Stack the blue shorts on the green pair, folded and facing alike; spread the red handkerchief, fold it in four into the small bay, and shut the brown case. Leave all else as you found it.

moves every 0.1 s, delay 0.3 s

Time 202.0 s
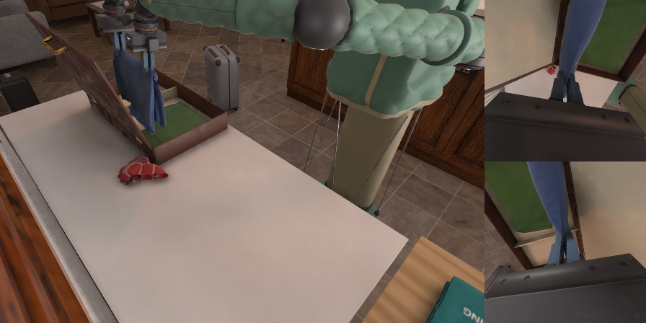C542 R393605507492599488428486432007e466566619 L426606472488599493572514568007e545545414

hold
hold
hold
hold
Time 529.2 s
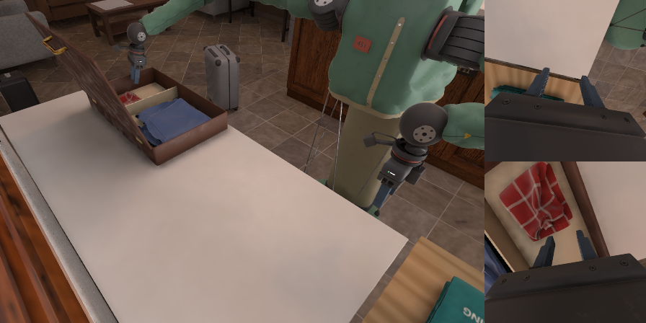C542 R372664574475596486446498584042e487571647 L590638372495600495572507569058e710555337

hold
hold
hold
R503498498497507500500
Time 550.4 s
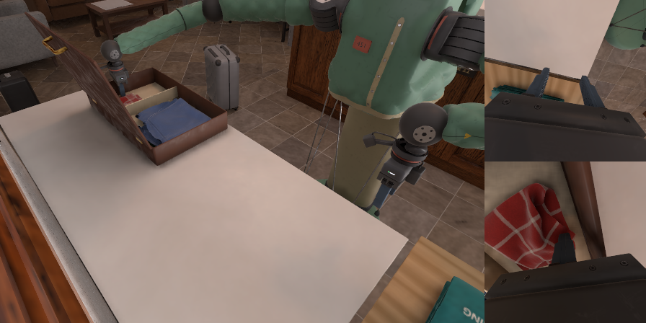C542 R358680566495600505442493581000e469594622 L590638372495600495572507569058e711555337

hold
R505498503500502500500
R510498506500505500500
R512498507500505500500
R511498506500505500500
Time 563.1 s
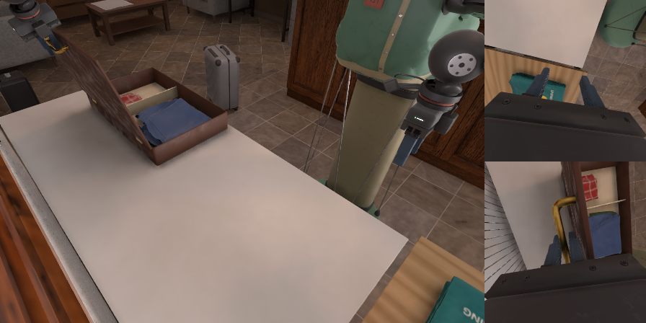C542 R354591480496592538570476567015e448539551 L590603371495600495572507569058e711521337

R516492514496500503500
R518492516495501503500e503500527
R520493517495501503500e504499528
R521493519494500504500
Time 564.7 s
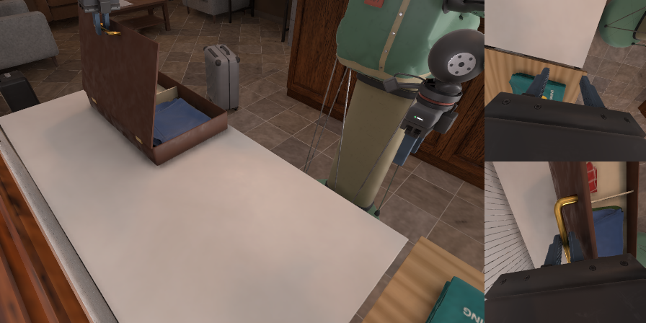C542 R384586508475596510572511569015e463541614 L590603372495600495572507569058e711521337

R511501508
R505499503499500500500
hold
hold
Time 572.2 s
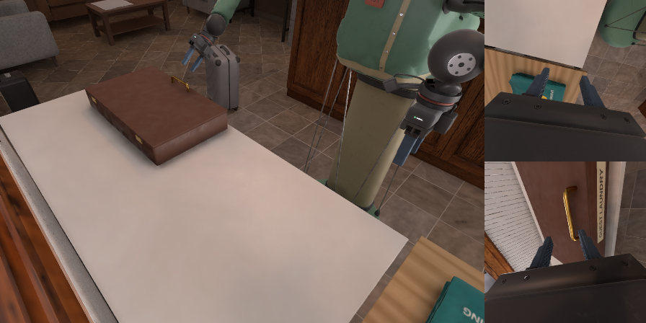C542 R443635557446568451546573551050e529530675 L590603372495600495572507569058e710521337

R513472496509495495500
R513471495510495494515
R513470494511494493500
R513470494510494493500
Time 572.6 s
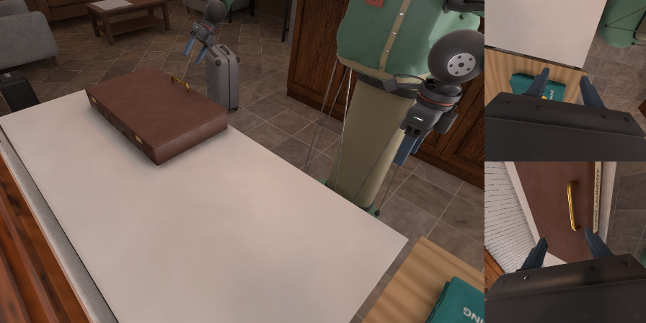C542 R447626557452577457548564561075e528516673 L590603372495600495572507569058e710521337

R509480496506496496500
R505492498
R502498500
R501499501500500500500
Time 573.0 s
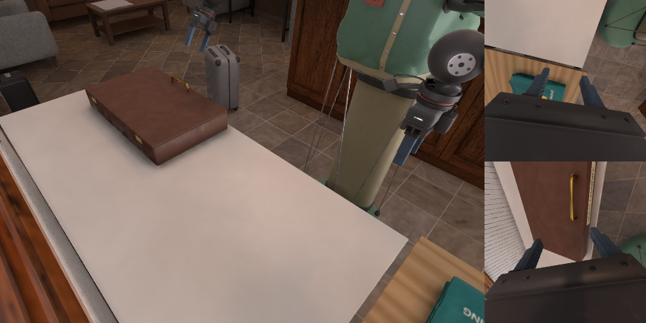C542 R452614554463586465547550573090e526504669 L590603371495600495572507569058e710521337

hold
hold
R501498499
hold
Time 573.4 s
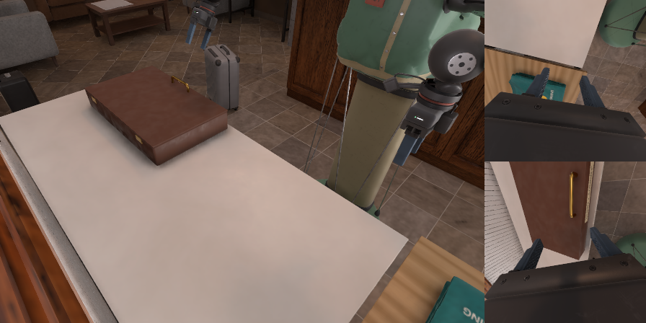C542 R452614554464587466547549573090e526504669 L590603372495600495572507569058e710521337

hold
hold
hold
hold
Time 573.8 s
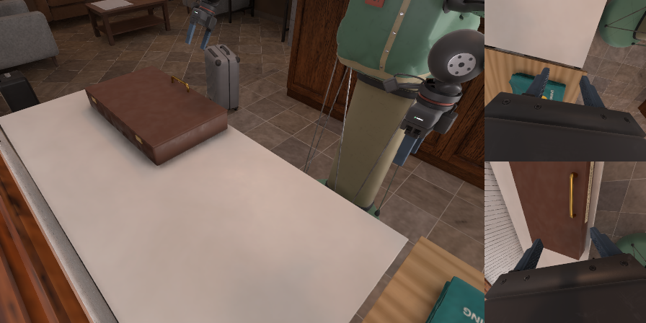C542 R452614554464587466547549573090e526505669 L590603372495600495572507569058e710521337

hold
hold
hold
hold
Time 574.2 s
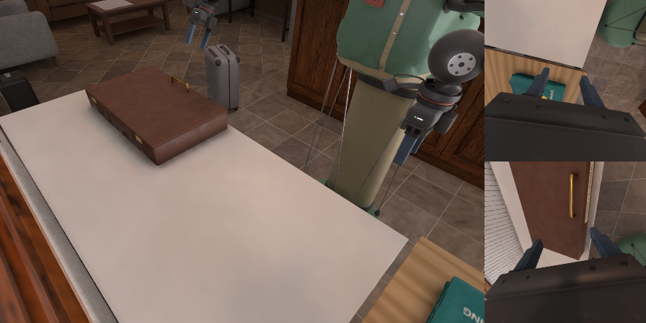C542 R452614554464587466547549573090e526505669 L590603372495600495572507569058e710521337

hold
hold
hold
hold
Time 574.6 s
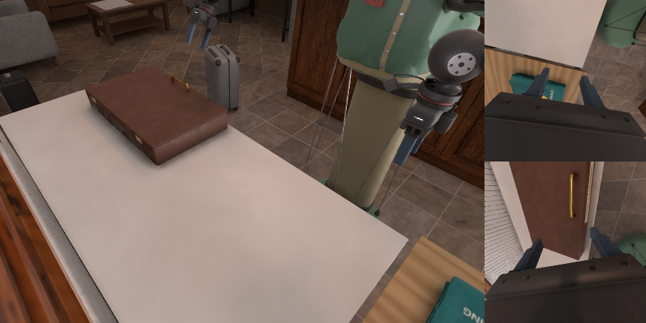C542 R452614554464587466547549573090e526505669 L590603372495600495572507569058e710521337

done
